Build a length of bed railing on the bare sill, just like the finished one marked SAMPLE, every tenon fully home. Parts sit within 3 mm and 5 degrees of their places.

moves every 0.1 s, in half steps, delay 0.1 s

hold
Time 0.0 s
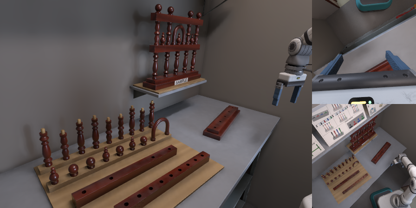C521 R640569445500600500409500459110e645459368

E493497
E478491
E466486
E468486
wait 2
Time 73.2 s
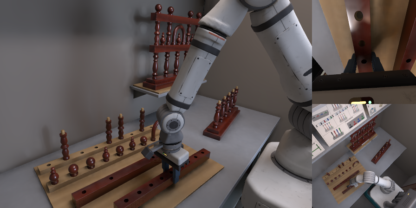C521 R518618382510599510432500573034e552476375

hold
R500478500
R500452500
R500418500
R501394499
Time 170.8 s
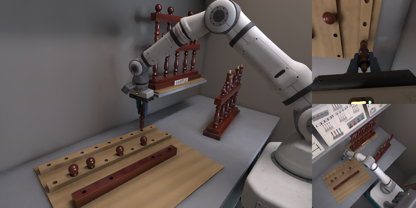C521 R488598464509599511421500561024e550490415

R540444470
R565442452
R588438442
R605436446500496500500
R615438466499476499500
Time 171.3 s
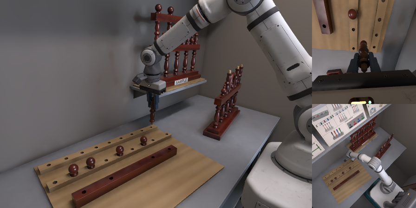C521 R503584454508599512421499561024e562476407

R621438491499452499500
R621440515499440499500
R620440532499436499500
R620442540500434497500
R619442546501432499500
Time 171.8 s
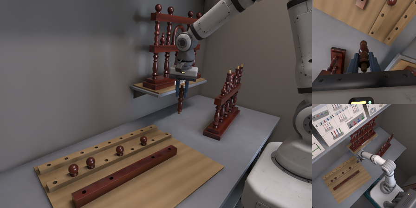C521 R533568455502599513402500520024e588460396

R619442546501432499500
R619442546500432500500
R619442546501434499500
R618444544501438499500
R608450540500444497500
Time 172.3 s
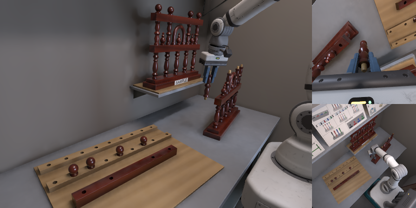C521 R564554466494599513407499462024e607454387

R590462535500452497500
R560480524500462497500
R530494513501474499500
R511500506500486500500
hold
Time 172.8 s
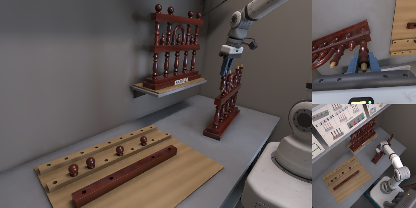C521 R580547472491599511425500433024e612454384

hold
hold
R500508500
R499516501
R499520501
R500520500
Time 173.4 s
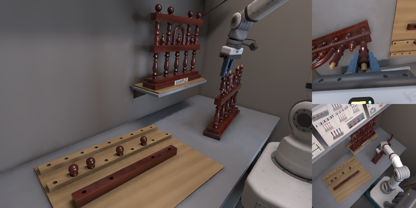C521 R580549472490599510426500433024e612454385

R500522500
R500524500
R500524500
R500522500
R500518500
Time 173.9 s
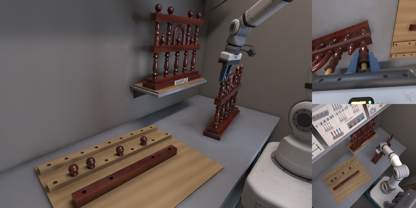C521 R580555472490599510426500433024e611454387

R500516500
R500510500
hold
hold
R500500500
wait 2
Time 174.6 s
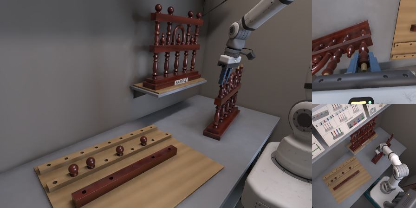C521 R580558472490599510426500433024e611455389

hold
R500500500500500500524
hold
hold
hold
hold
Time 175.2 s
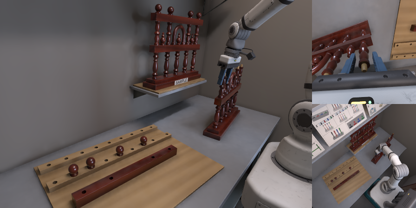C521 R580558472490599510426500433047e611455389

hold
R500494500
R500480500
R500460500
R500434500
R488422492499500499500
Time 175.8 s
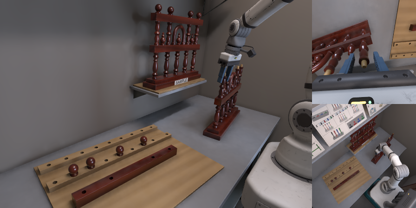C521 R580554472490599510426500433048e611454387

R456430478497500497500
R423464465496500496500
R404516460496500496500
R402558457495500497500
R402580457496500498500
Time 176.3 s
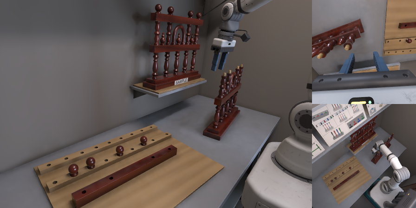C521 R567542466493599508426501433048e611454383

R402582457496500498500
R402584457
R403584458497500500500
R405584457497500500500
R405584457496500498500
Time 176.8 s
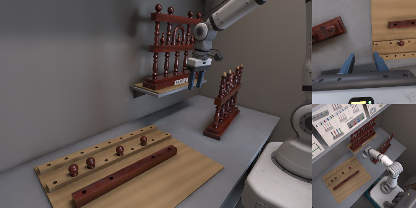C521 R542563455496600505426501433048e598457392

R402584457496500498500
R402584457
R403582458497500500500
R405582457496500498500
R403584458
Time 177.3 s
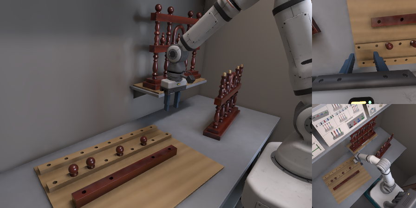C521 R517584444498600503426501433048e577465401

R406582458497500500500
R417574464
R434564471497500500500
R456550481
R474534489
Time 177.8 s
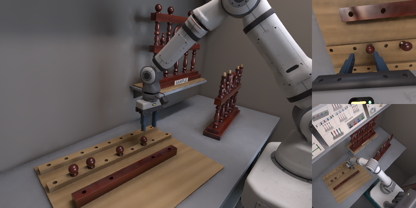C521 R495603434500600501426500433048e555479404

R490516495
hold
R500500500500500500500
hold
hold
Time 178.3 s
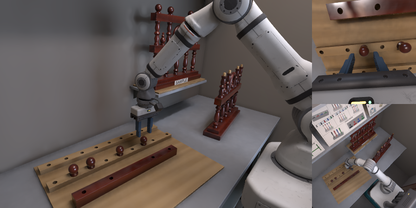C521 R492607433500600500426500433048e551483404

R500510500
R501524499
R500538500
R500542500
R500536500
